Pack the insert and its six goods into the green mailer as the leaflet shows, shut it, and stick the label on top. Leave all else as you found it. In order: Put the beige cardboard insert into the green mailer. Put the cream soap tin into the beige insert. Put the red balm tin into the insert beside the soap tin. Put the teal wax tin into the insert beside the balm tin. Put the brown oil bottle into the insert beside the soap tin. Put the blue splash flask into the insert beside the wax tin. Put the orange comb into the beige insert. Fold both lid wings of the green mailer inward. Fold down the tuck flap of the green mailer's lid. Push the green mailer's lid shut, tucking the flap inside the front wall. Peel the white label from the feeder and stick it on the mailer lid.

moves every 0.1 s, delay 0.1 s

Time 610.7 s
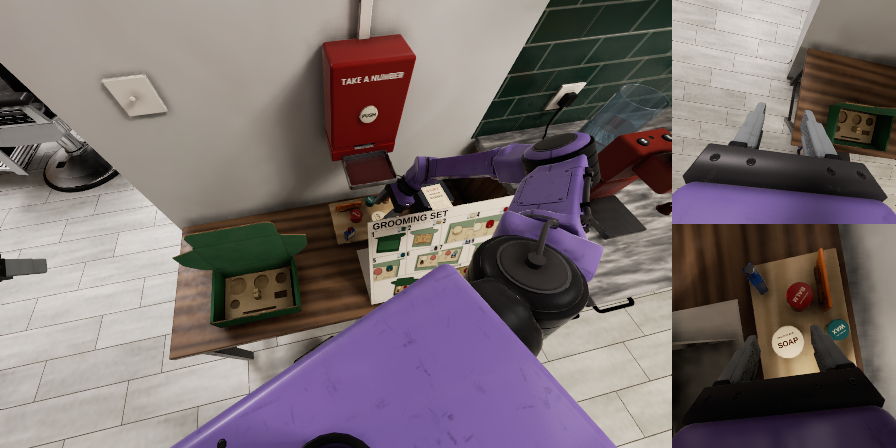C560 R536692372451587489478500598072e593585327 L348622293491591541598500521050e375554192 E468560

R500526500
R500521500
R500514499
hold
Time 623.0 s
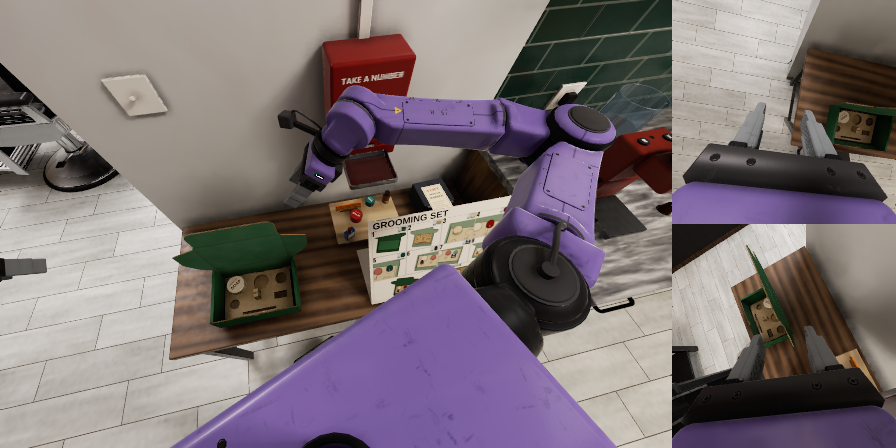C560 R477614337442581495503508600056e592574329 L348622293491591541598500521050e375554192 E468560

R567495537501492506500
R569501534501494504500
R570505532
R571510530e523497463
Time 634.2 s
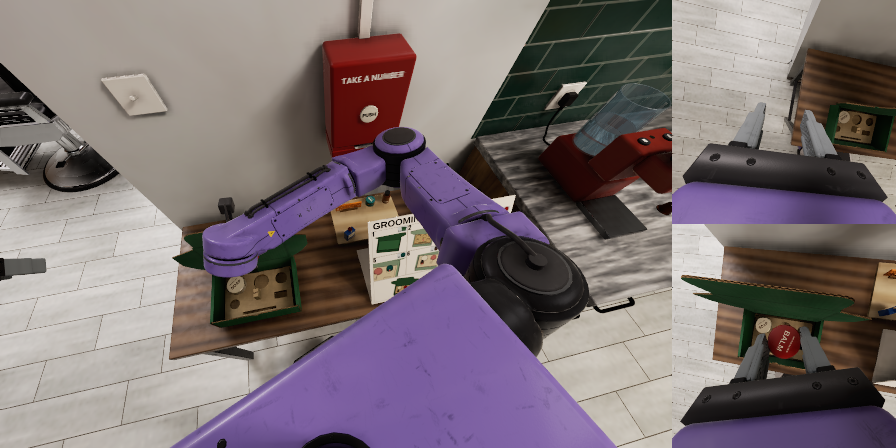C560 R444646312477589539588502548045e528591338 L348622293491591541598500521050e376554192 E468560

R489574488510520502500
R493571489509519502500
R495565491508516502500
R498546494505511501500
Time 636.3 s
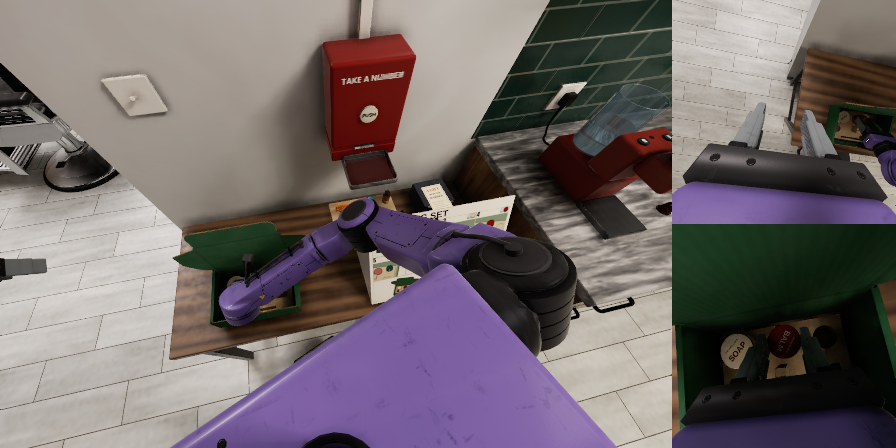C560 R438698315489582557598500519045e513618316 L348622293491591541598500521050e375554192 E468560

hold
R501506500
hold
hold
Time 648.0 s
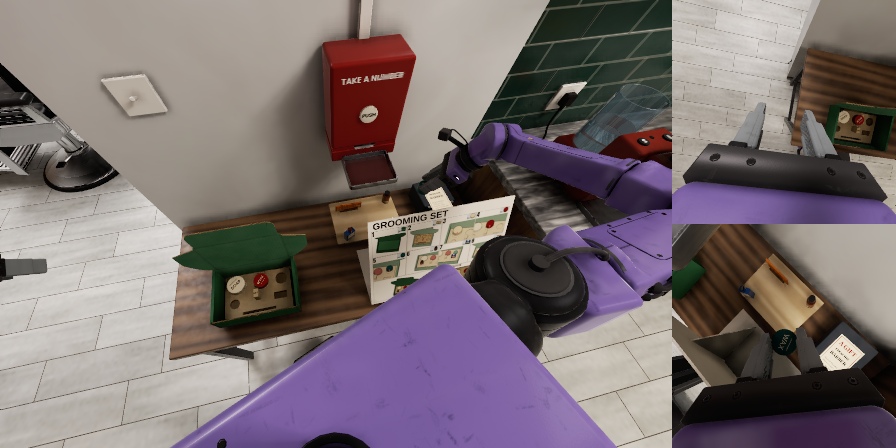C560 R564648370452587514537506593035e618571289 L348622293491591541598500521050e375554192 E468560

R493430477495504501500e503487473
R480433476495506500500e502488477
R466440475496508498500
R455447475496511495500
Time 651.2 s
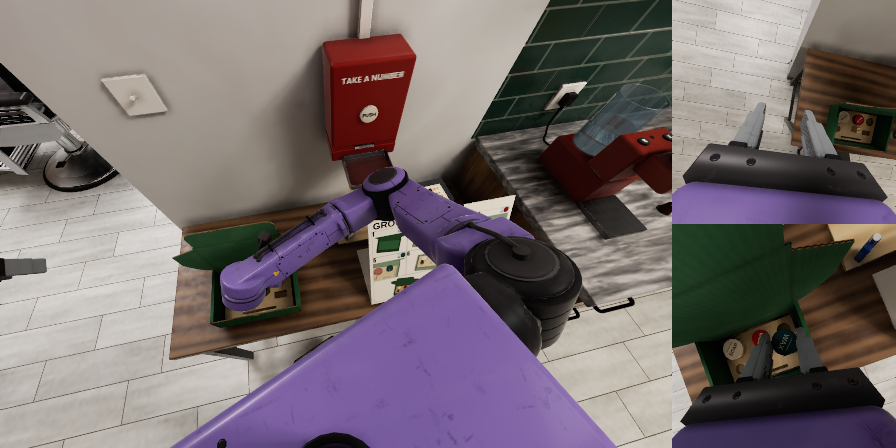C560 R455672312501587549600499498035e524610329 L348622293491591541598500521050e375554192 E468560

hold
R501503500
hold
hold
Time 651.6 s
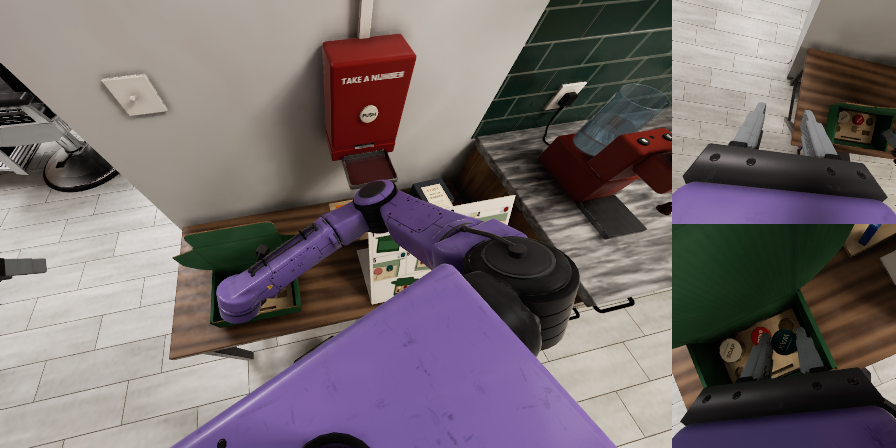C560 R453678310503586550600500493035e521613325 L348622293491591541598500521050e375554192 E468560

hold
R501512512
R502523522500499500500
R503536528
R503542525
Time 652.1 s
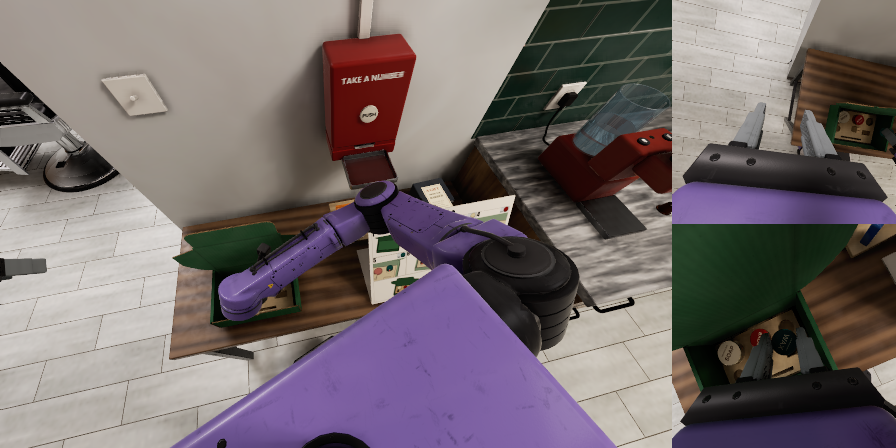C560 R453680312504586550600499493035e523615325 L348622293491591541598500521050e375554192 E468560

R502544516500499501500
R501542508
R500534502
R500526500
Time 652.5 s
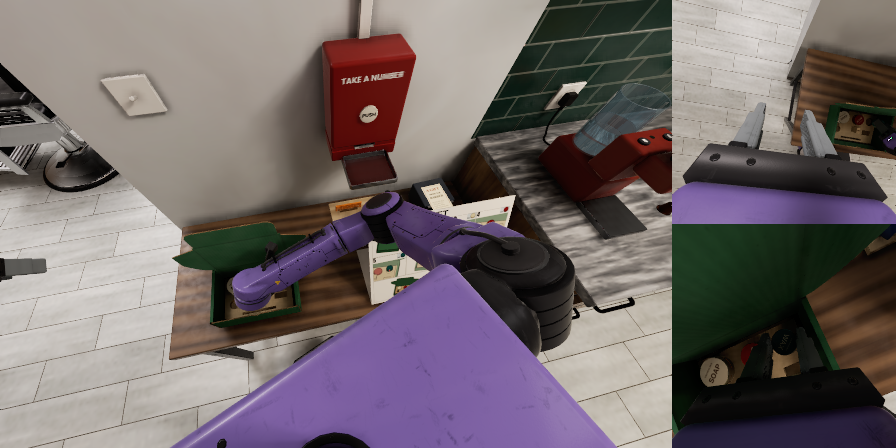C560 R454694318503586550600499494035e526620322 L348622293491591541598500521050e375554192 E468560

R500520500
R501517500
hold
R501506500
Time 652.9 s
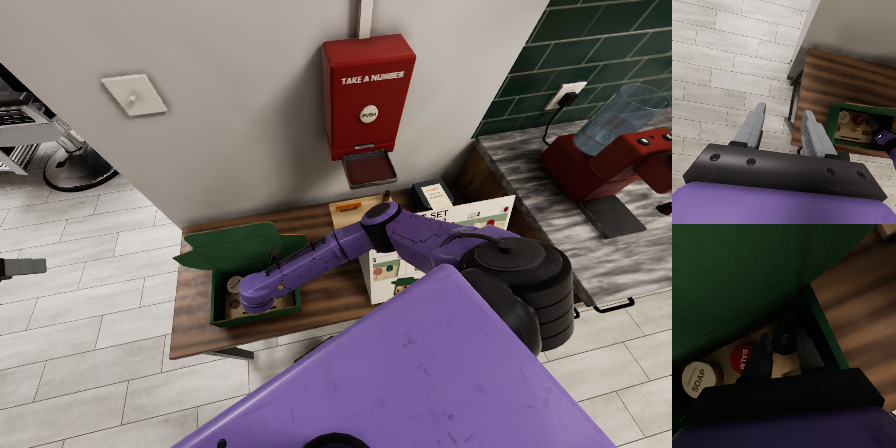C560 R454701319503586550600500495035e526624318 L348622293491591541598500521050e375554192 E468560

hold
hold
hold
R500500500500500500510
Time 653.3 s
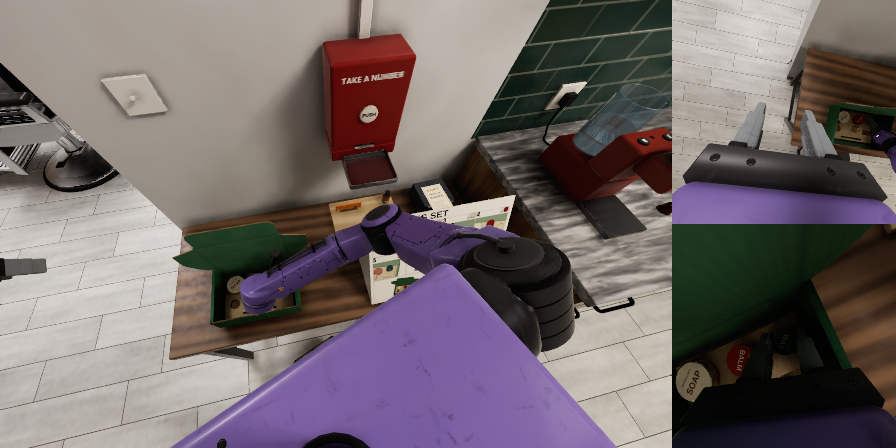C560 R454703319502586550600500495035e526624318 L348622293491591541598500521050e375554192 E468560

R500500500500500500509
hold
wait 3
R500482500e502494506
R500463500e503486514
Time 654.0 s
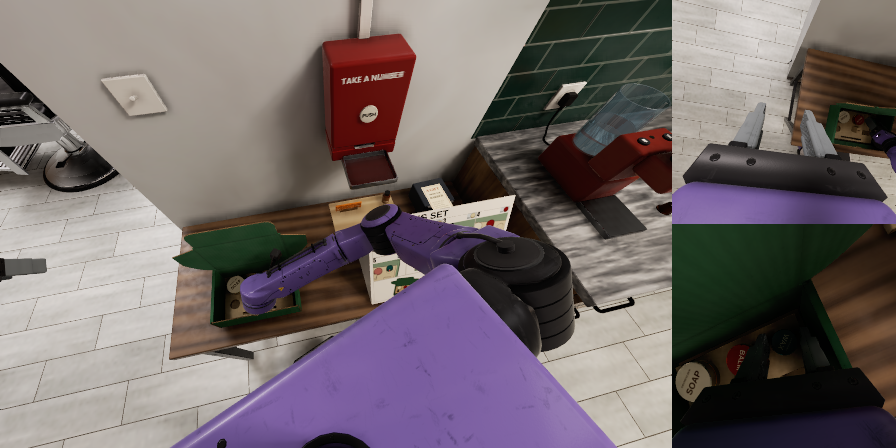C560 R454703319502586550600500495044e526624318 L348622293491591541598500521050e375554192 E468560

R502442499
R507433497499499499500
R516430492498497499500
R525431488498495499500
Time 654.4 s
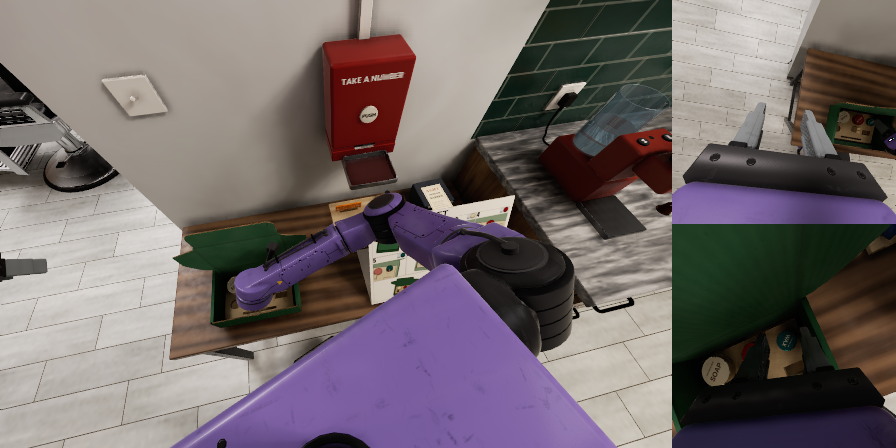C560 R454689318502587550600501495044e527619324 L348622293491591541598500521050e375554192 E468560

R533433487498493499500
R537434490498492499500
R538435500498493499500
R537435511498494499500
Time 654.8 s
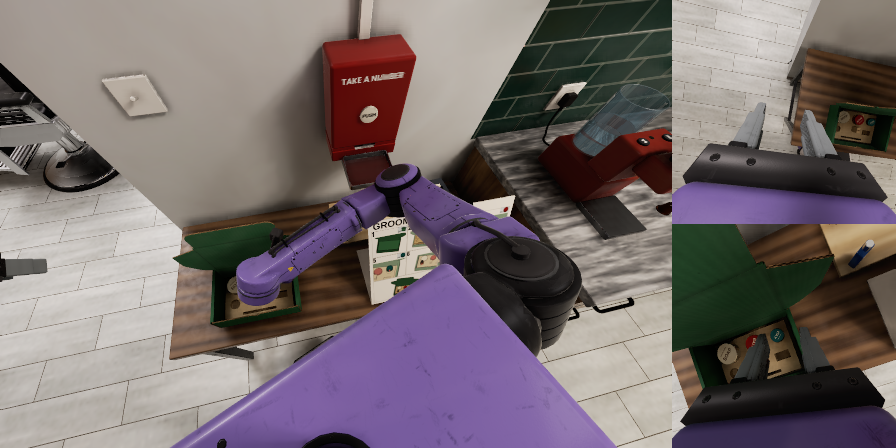C560 R462668315498588548600501502044e533607333 L348622293491591541598500521050e375554192 E468560

R535437524498496499500e545463518
R533439533
R532442539
R531443544
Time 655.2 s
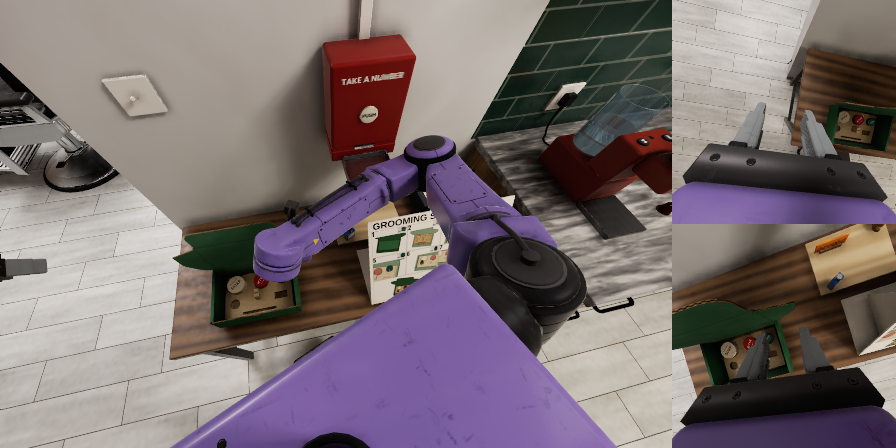C560 R473648320496589546600501508044e546595340 L348622293491591541598500521050e375554192 E468560

R530445547500500499500
R530447550
R534451551
R539456550500500499500
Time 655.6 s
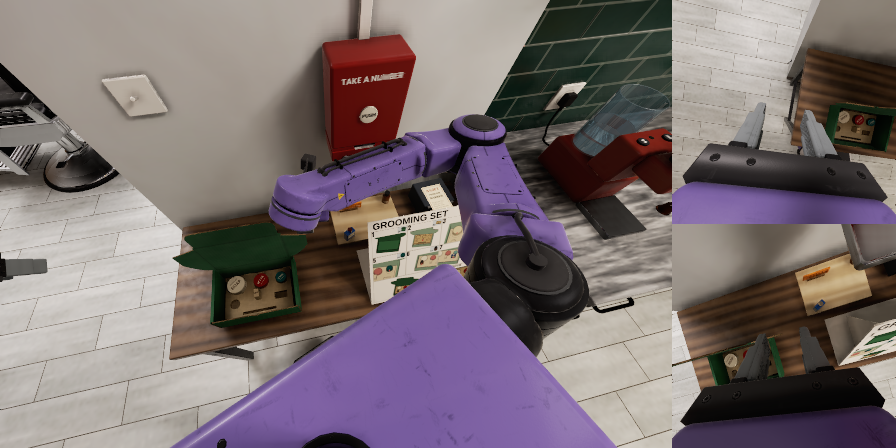C560 R483631334496589546600500508044e563585341 L348622293491591541598500521050e375554192 E468560

R547464549
R554472546
R561480542
R565488538
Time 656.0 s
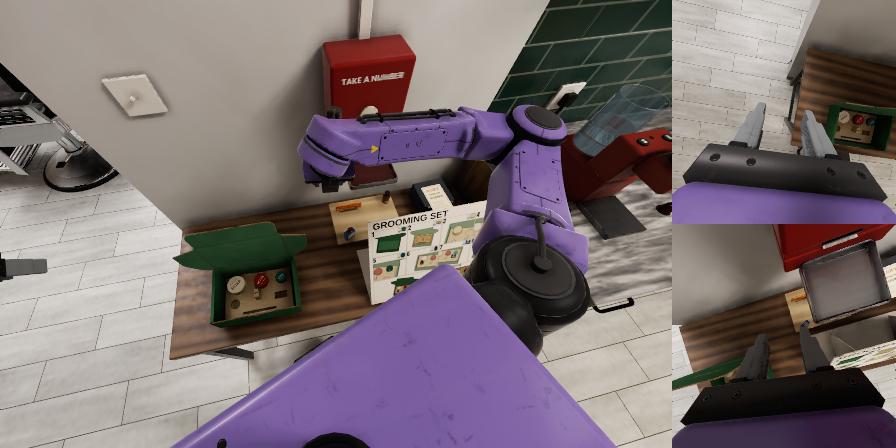C560 R496618349496589545600500509044e581579335 L348622293491591541598500521050e375554192 E468560

R568496534
R570502531
R572508527
R573512524501501500500
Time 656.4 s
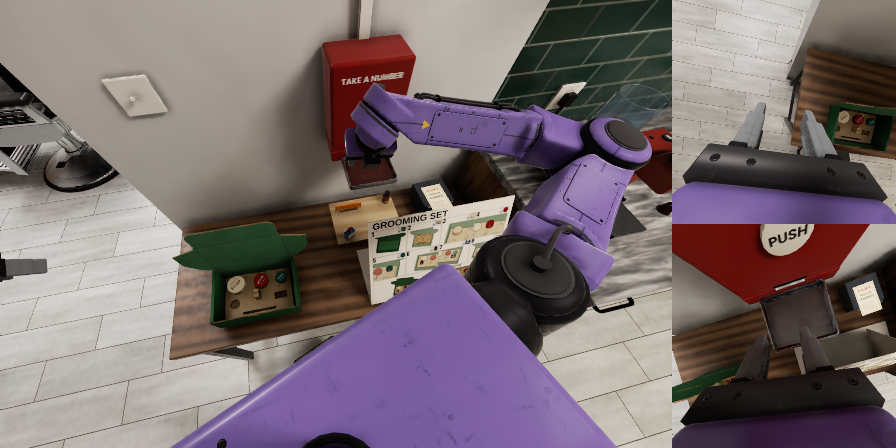C560 R517616361496589545600500509044e601575321 L348622293491591541598500521050e375554192 E468560

R573517520e536484438
R573519518e529483440
R572522516
R572524515
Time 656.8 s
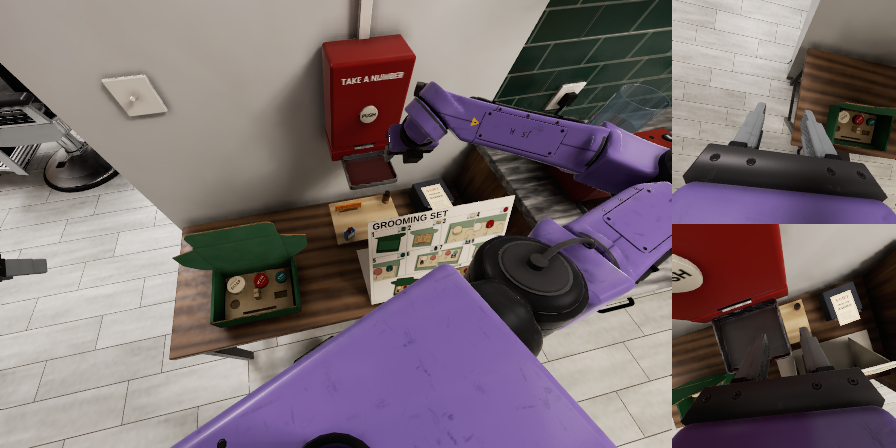C560 R539620368497589546600500508044e614570301 L348622293491591541598500521050e375554192 E468560

R571527515
R570529515501501500500
R568532516
R565536516e503498482
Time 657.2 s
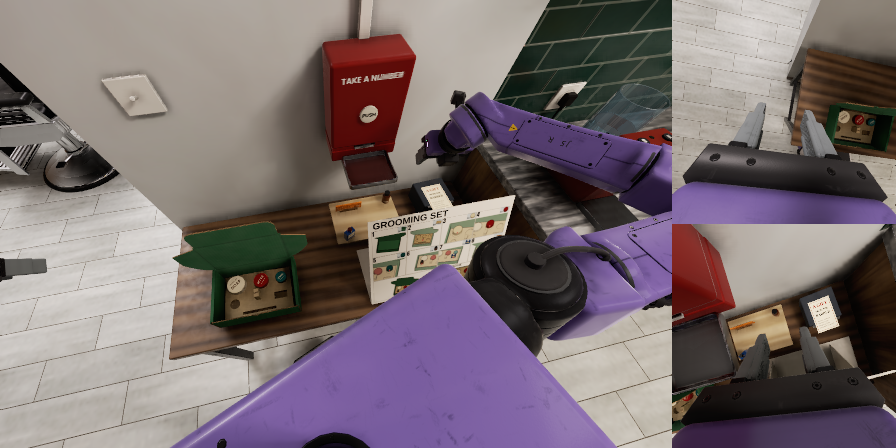C560 R562628374496589546600500508044e619567286 L348622293491591541598500521050e375554192 E468560

R560543518
R552550519500500500500
R534558521499498500500
R513564521499496500500
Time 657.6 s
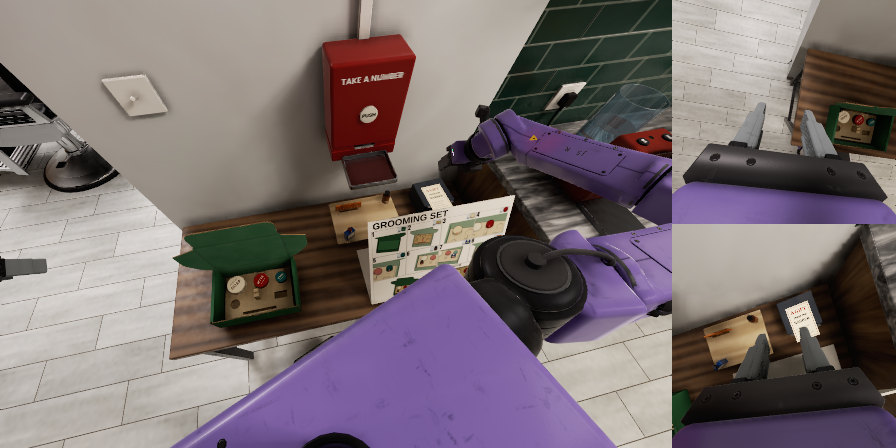C560 R581641379497589546600500507044e620567283 L348622293491591541598500521050e375554192 E468560

R487564520498494499500
R466560517499494499500
R450554514499495499500
R441549512499495500500
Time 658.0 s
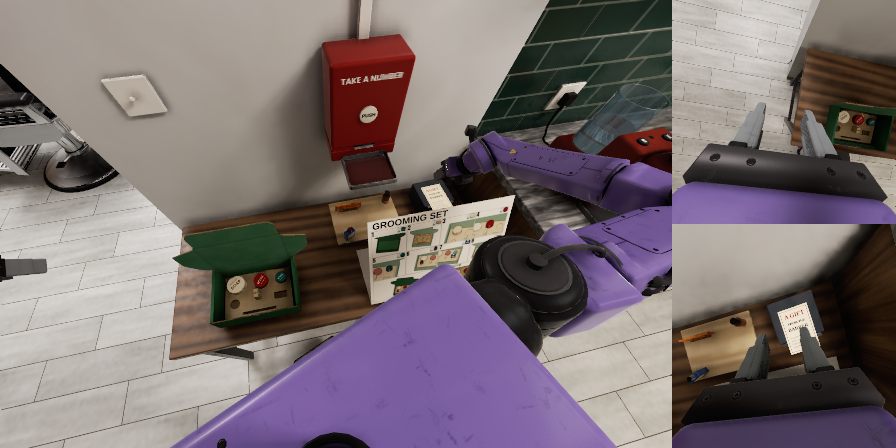C560 R582661385495589544599500512044e617572294 L347622293491591541598500521050e375554192 E468560

R437546511499495500500
R436545510498495500500
R438545511499496500500
R442542513499496500500
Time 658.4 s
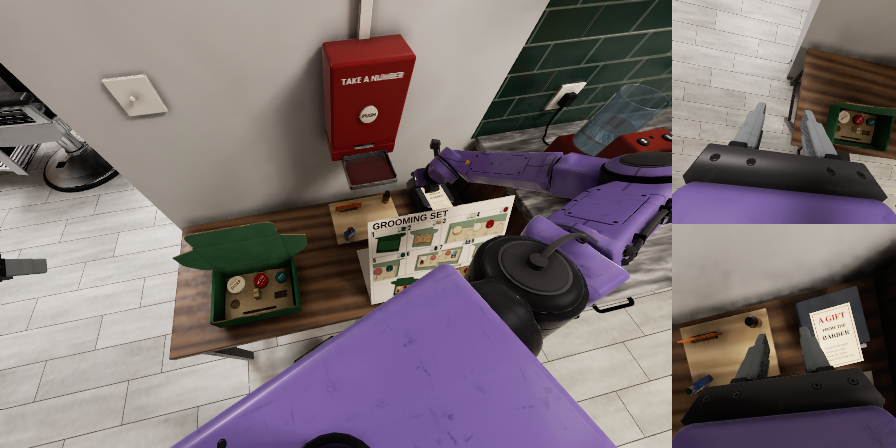C560 R564676389492590543598500518044e609578311 L348622293491591541598500521050e375554192 E468560

R453535517
R467526520e466519530
R481516516500499500500e478513517
R491508510e489509508
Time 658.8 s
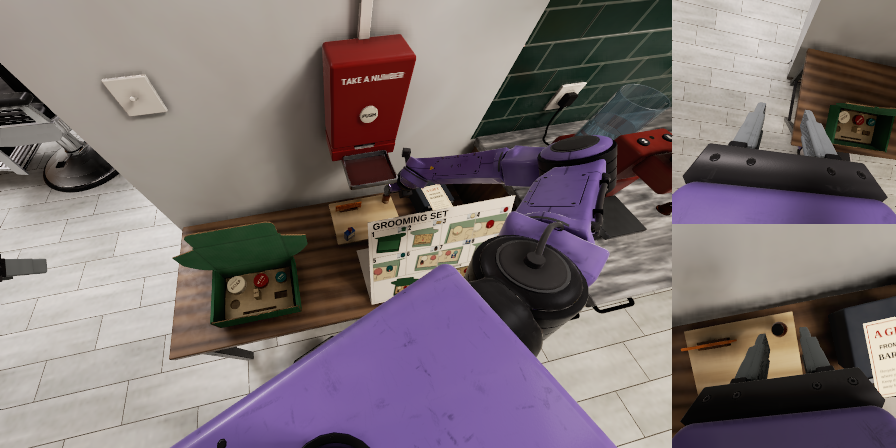C560 R548688394491590542598500521044e596583324 L348622293491591541598500521050e375554192 E468560

hold
hold
hold
hold
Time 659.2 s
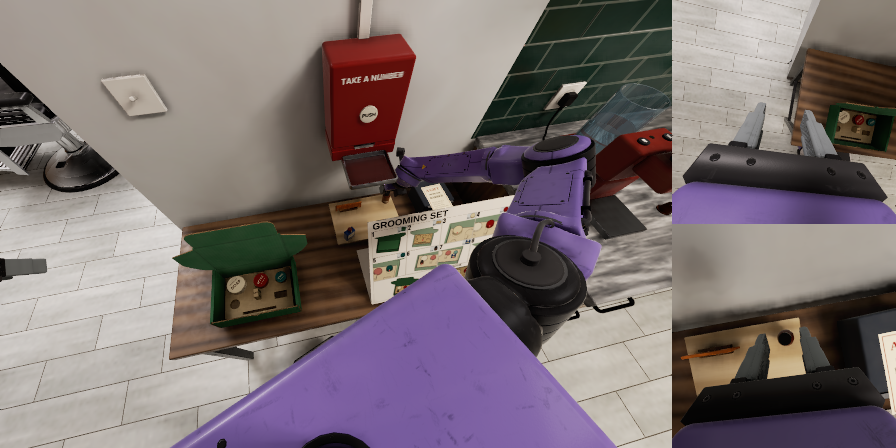C560 R546690397491591542598500522044e593585326 L348621293491591541598500521050e375554192 E468560

hold
R500514500
R500526501
R500534500
R499531501
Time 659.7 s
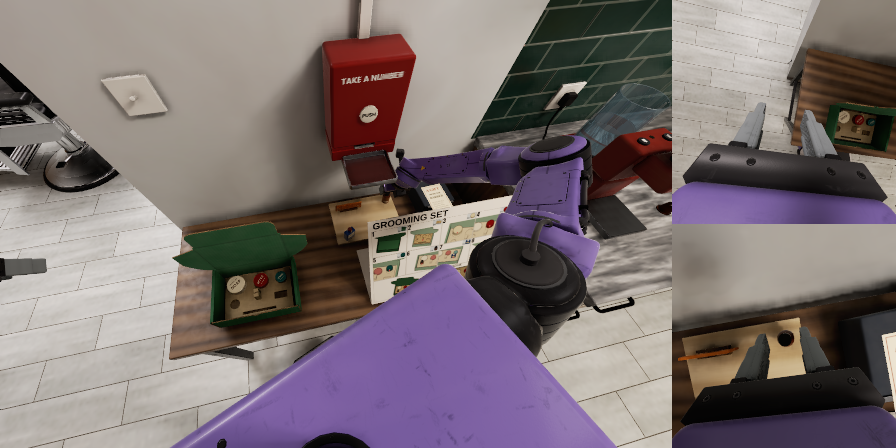C560 R546693397491591542598500522044e592587327 L348621293491591541598500521050e375554192 E468560

R499521500
R500511500
hold
R500500499500500500460
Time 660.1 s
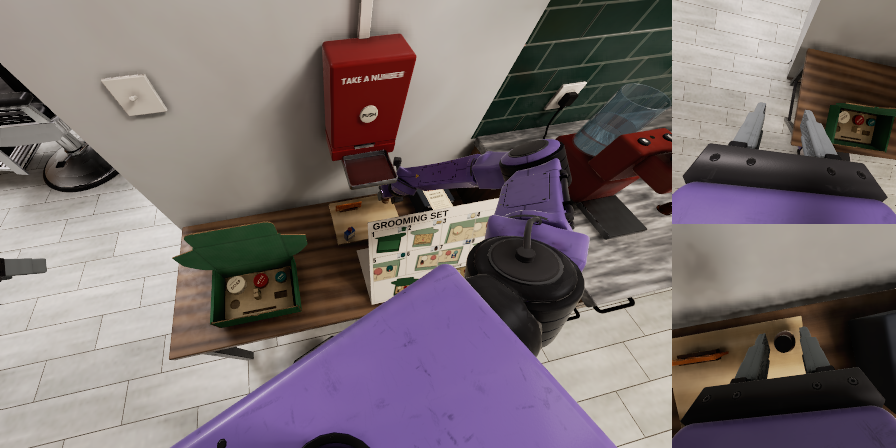C560 R546701397491591541598500521044e588590329 L348622293491591541598500521050e375554192 E468560

R500500500500500500460
R499500500500500500473
hold
hold
hold
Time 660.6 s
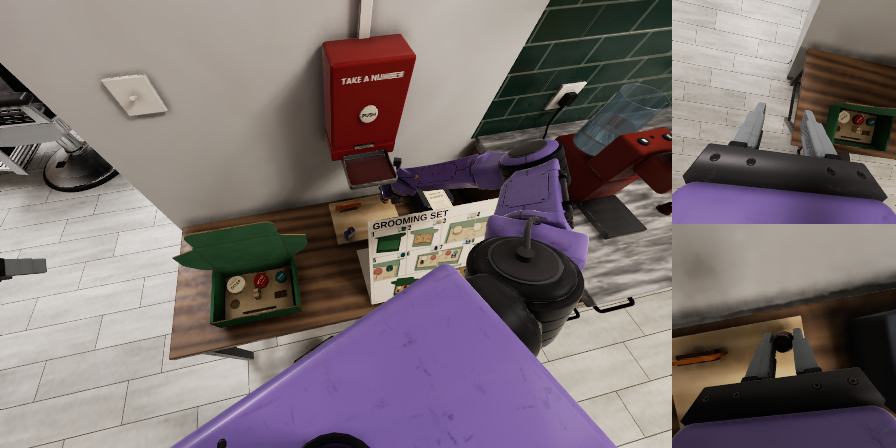C560 R546701397491590542598500521027e587591329 L348622293491591541598500521050e375554192 E468560

R501482500
R503464498
R511445494
R521439487499499500500
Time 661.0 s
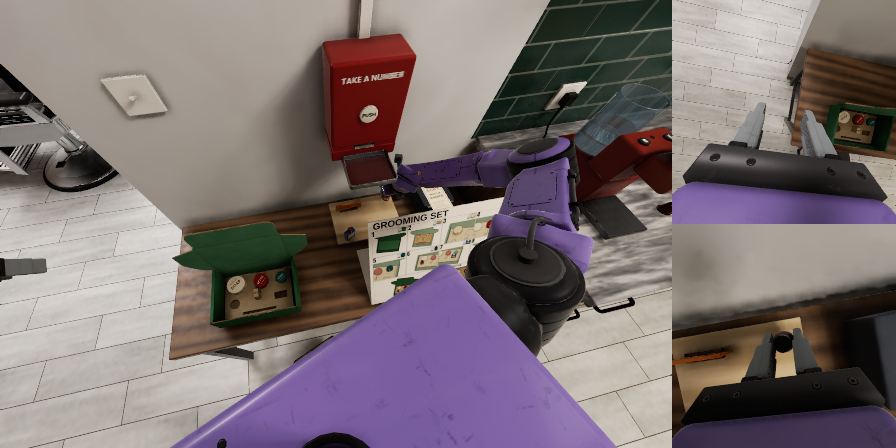C560 R546695397491590542598500521027e590588328 L348622293491591541598500521050e375554191 E468560

R530436482499498500500
R536437478
R538438477499498500500
R539439476499498500500e539482444
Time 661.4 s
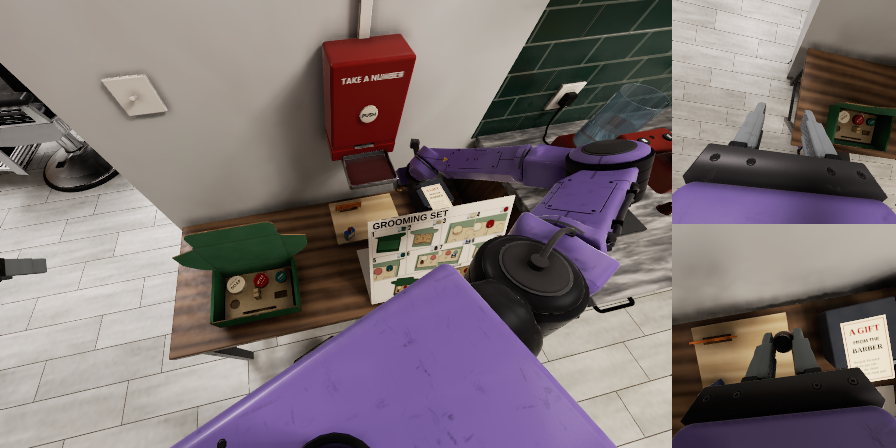C560 R555675392491591541597500523027e603580318 L348622293491591541598500521050e375554192 E468560

R538438476499498500500e533483443 Le500499500
R536437475499498500500e526484444
R529435474499497500500e521485446
R519433473499497500500
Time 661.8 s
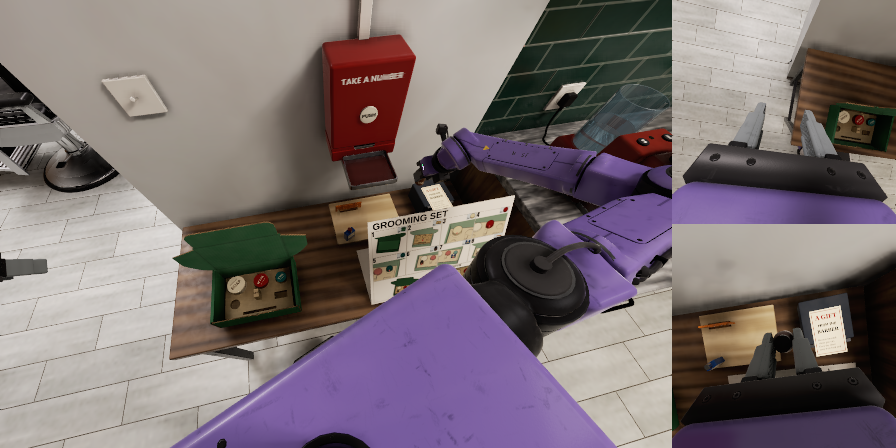C560 R567656384490591541597500525027e615574300 L348622293491591541598500521050e375554192 E468560

R502432473499497500500
R486434473
R469440475499498500500
R456447476
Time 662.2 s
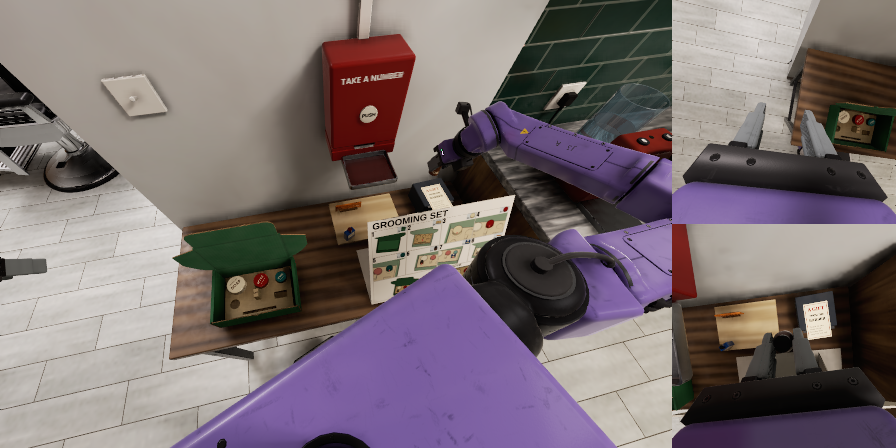C560 R567635376488591540596500528027e619571286 L348622293491591541598500521050e375554192 E468560

R445455479
R437461482500499500500
R432468484
R429472486
